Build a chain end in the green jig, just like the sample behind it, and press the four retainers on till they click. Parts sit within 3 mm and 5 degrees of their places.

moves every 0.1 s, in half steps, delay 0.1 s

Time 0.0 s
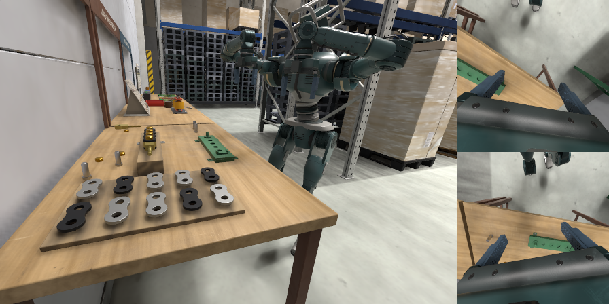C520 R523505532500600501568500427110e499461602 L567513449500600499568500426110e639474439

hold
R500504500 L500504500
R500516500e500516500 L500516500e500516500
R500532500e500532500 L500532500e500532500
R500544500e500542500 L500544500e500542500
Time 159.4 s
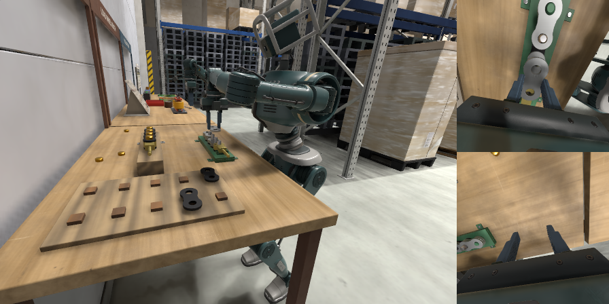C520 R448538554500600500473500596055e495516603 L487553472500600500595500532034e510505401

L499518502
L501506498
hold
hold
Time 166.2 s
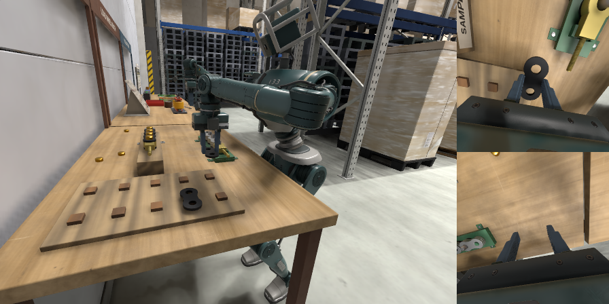C520 R448538554500600500473500596055e495515603 L488558417500600500594500533034e539511366

L492486598
L491486600
L491486600500500500500
L493486600
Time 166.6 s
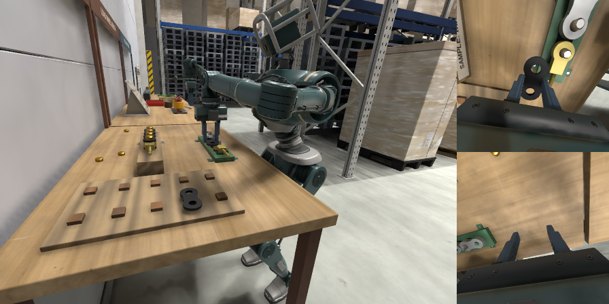C520 R448538554500600500473500596055e495515603 L486555436500600500594500533034e528509375

L494486599
L492486598
L491484600500502500500
L491484600
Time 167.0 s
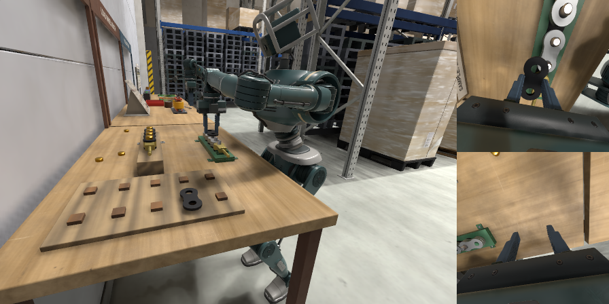C520 R448538554500600500473500596055e495515603 L485552461500600500594500533034e513505396

L493490596
L495504582
L495518564
L497528536
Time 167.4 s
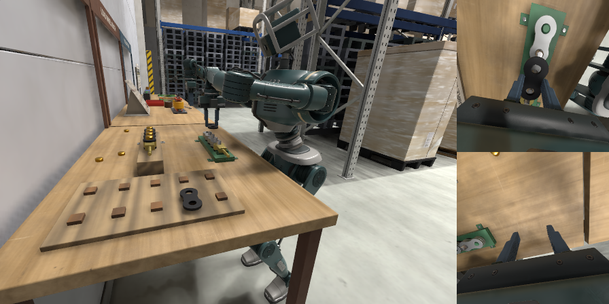C520 R448538554500600500473500596055e495515603 L484551481500600500595500532034e507505412

L499528513
L499516502
L500506500
hold
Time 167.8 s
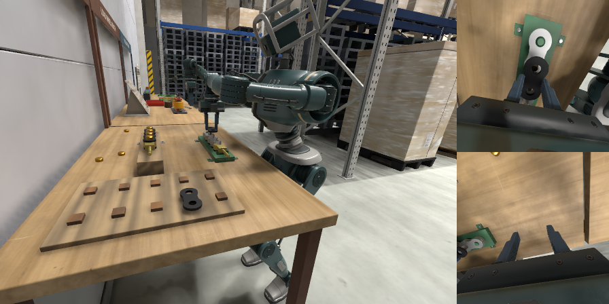C520 R448538554500600500473500596055e495515603 L483556484500600500595500532034e506507413

hold
hold
L501506494
L501512489
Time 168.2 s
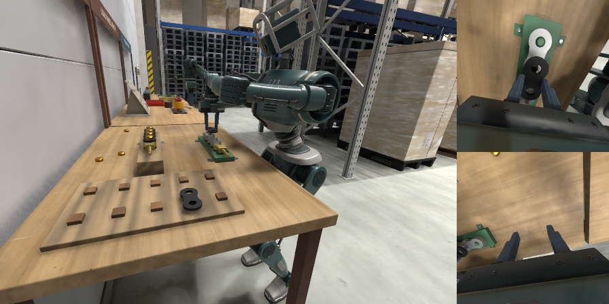C520 R448538554500600500473500596055e495515603 L483556484500600500595500532034e506507413

L500514491
L499514497
L500514500
L500516500
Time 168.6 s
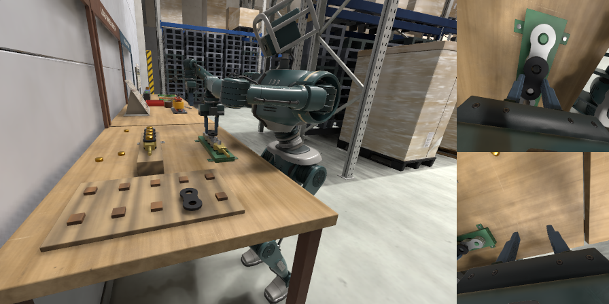C520 R448538554500600500473500596055e495515603 L483560482500600500595500532034e506509411

L500516500
L500514500
L500508500
hold
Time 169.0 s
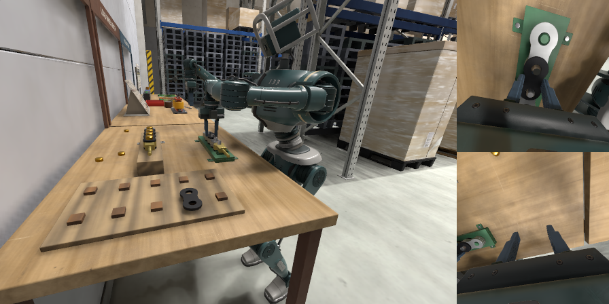C520 R448538554500600500473500596055e495515603 L483563482500600500595500532034e506510411

hold
L500504500500498500514
hold
hold
hold
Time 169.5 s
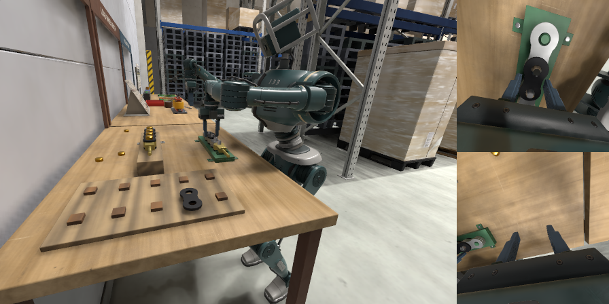C520 R448538554500600500473500596055e495515603 L483563482500600500594500533048e506510411

L501490498
L500472500
L501456489
L500446471
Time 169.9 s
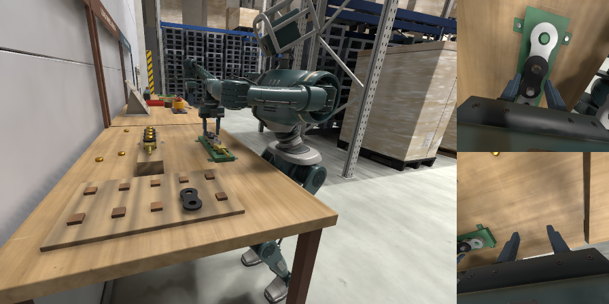C520 R448538554500600500473500596055e495515603 L483560482500600500594500533048e506509411

L499456445
L500482419
L501500403
L501504399
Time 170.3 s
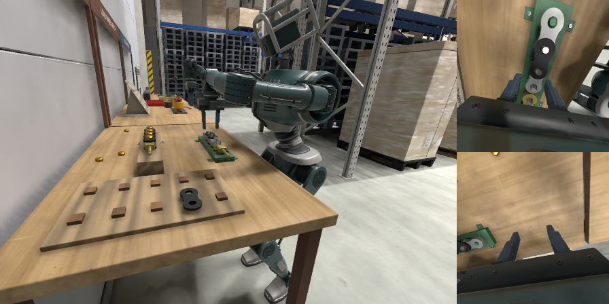C520 R448538554500600500473501596055e495515603 L483552471500600500594500533048e510505401

L499502398
L499502398
L501504399
L501504399
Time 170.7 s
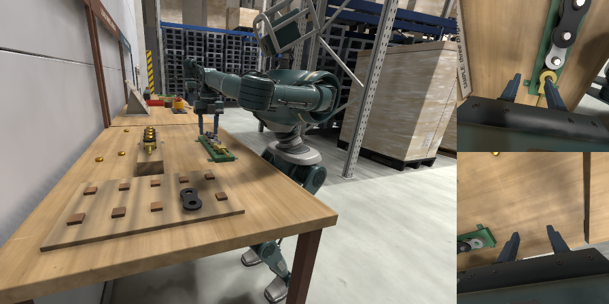C520 R448538554500600500473501596055e495515603 L483553448500600500594500533048e520507384

L499502398
L499502398
L499504398
L498504400
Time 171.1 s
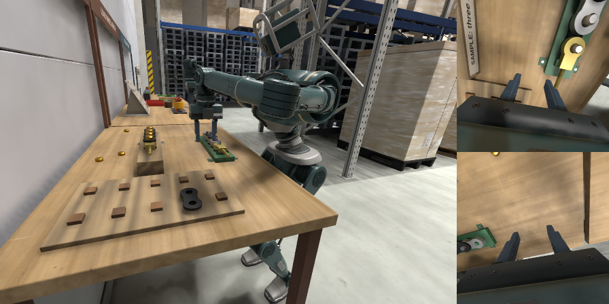C520 R448538554500600500473501596055e495515603 L482553423500600500594500533048e536509369

L500502401
L501502399
L499502398499498502500
L499504398
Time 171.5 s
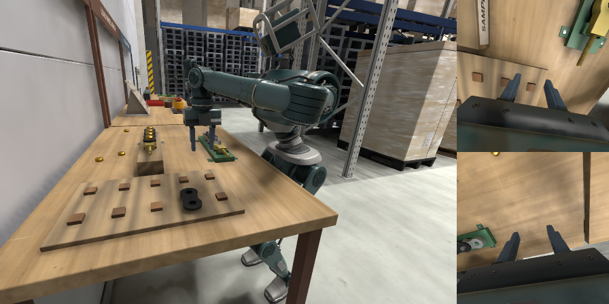C520 R448538554500600500473501596055e495515603 L482554400500600500594500533048e547510362

L498504400
L498502400500500500500
L499502398
L501504399
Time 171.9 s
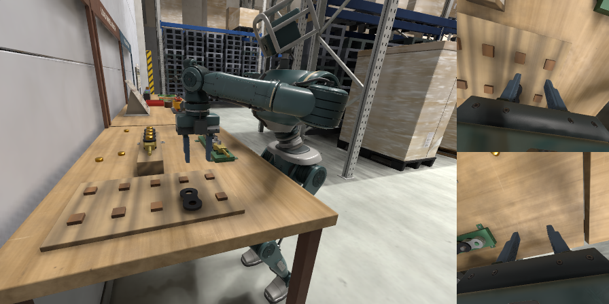C520 R448538554500600500473500596055e495515603 L482555378500600500594500534048e554511359

L501510408
L499520422
L498528446
L499530473
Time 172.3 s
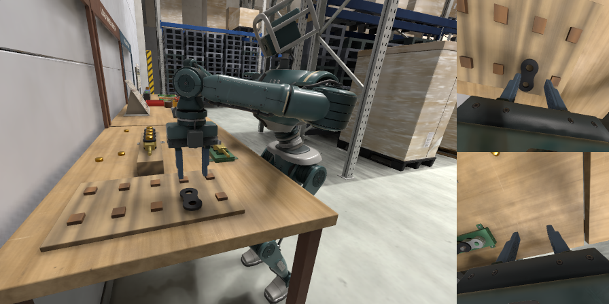C520 R448538554500600500473500596055e495515603 L482558359500600500594500534048e556512358

L500524491
hold
hold
hold
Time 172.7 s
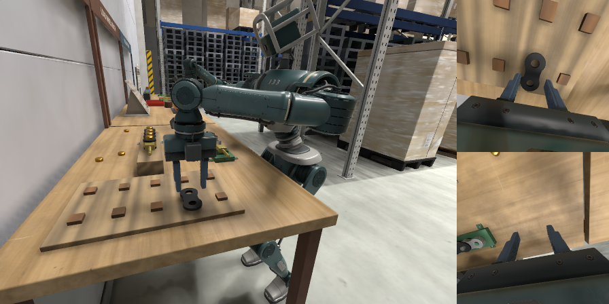C520 R448538554500600500473500596055e495515603 L482562357500600500594500534048e556513358

hold
hold
L497516501
L497532503501500503500e503506499
L497536503
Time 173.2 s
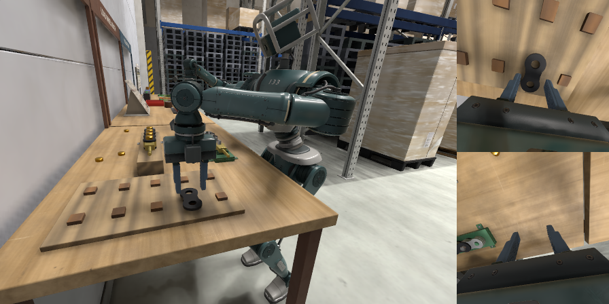C520 R448538554500600500473500596055e495515603 L481564357500600500594500534048e556514358

L499528502
L500518500
hold
hold
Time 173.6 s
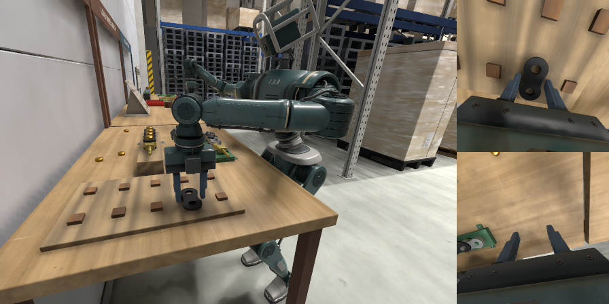C520 R448538554500600500473500596055e495515603 L481570357499600500594501534048e556515358

L500498500500500500460
L500498500500500500460
L500500500500500500460
L500500500500500500465
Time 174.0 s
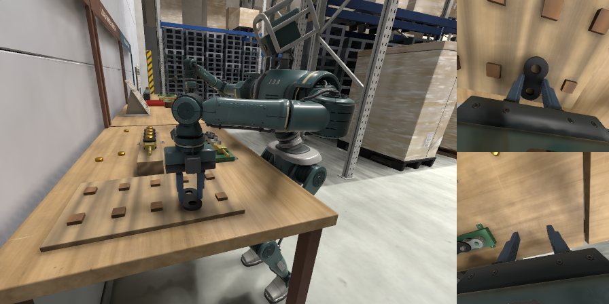C520 R448538554500600500473500596055e495515603 L481569357499600500594501534035e556515358

hold
hold
L499482502
L499464506
L502454529
